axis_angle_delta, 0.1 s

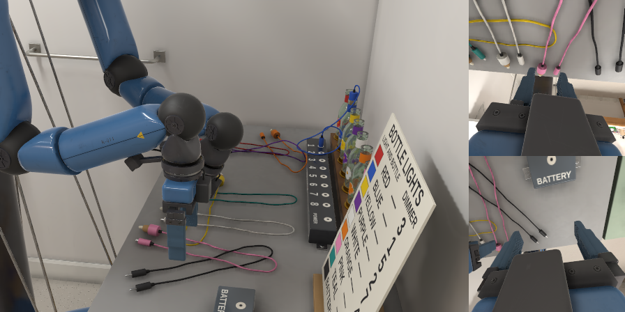R 420 -251 157, 0 0 -100, 0 -100 0, 94. L 369 -53 84, -43 8 -90, -15 -99 -1, 41. Base. Camera 582 -996 675, -9 90 -43, 99 12 3

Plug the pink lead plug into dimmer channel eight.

right position: 0.0 0.0 0.0
left position: -1.4 -2.5 -0.6; rotation: 0.00 0.99 -0.17 4.3
base: 0.0 0.0 0.0
